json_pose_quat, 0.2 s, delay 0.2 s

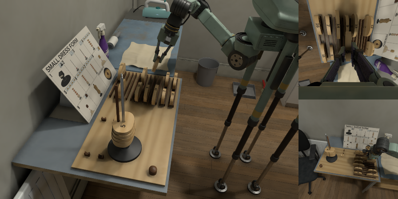R 653 126 212, 29 2 -96, 95 -9 29, 14. Base. Camera 643 1059 756, 3 -76 -65, -100 -8 4
{"arm": {"position": [0.653, 0.126, 0.212], "rotation": [0.092, 0.729, 0.668, 0.117], "gripper": 0.014}, "base": [0.000, 0.000, 0.000]}

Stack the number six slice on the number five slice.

{"arm": {"position": [0.669, 0.204, 0.265], "rotation": [0.198, 0.699, 0.649, 0.227], "gripper": 0.000}}
